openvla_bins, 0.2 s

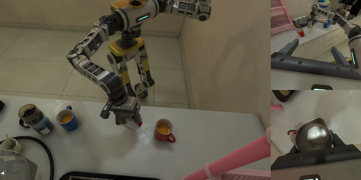R -27 125 669, 27 72 64, -91 -4 42, 79. L 234 -442 783, -52 84 -12, -74 -38 55, 110. Camera 749, 2 -60 -80

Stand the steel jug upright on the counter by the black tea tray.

118 135 136 114 105 138 160 128 128 128 128 128 128 255
